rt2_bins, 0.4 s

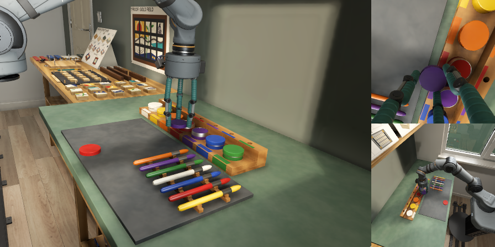R 637 -49 869, -2 1 -100, 52 86 0, 54. Base. Camera 183 -732 1158, 54 77 -34, 83 -56 5

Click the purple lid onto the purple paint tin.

0 161 95 128 128 128 128 164 128 128 128
